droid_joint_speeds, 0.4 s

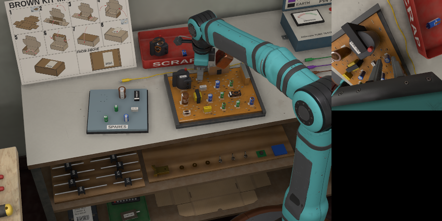R joints -21 2 109 0 69 125, 618 217 856, 0 -1 -100, 97 -24 0, 26. Camera -687 559 2287, 62 -10 -77, -16 -99 1

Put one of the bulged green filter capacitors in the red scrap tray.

[0.22, -0.23, 0.13, 0.00, 0.10, -0.22, 0.79]
